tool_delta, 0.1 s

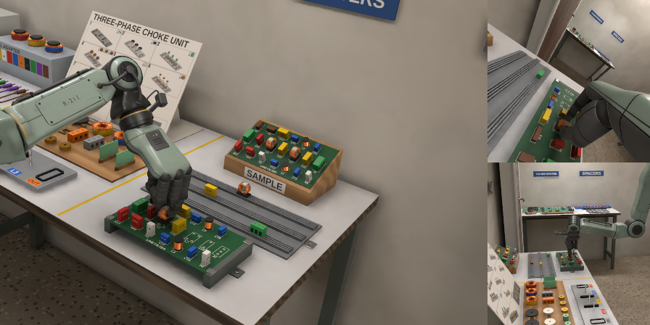R -86 558 889, 2 100 -2, 76 -3 -65, 2, tips 20 39 148, 22 68 150, 8 54 76, -13 52 67. Base. Camera 628, 5 45 89, 99 -12 0

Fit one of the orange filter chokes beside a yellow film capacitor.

R499501504502500500498t502517495i503484494m500499501r500499500 B500500500
